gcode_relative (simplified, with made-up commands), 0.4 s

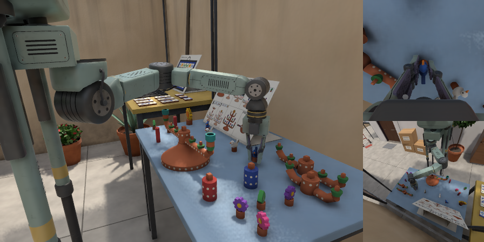R 757 -11 33, 1 1 -100, -68 74 0, 20. Base. Camera 266 -641 408, 31 90 -29, 94 -34 -5

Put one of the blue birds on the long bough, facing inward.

G91 G1 X-24.9 Y30.6 Z67.7 A0.0 B0.3 C8.0 S9.6
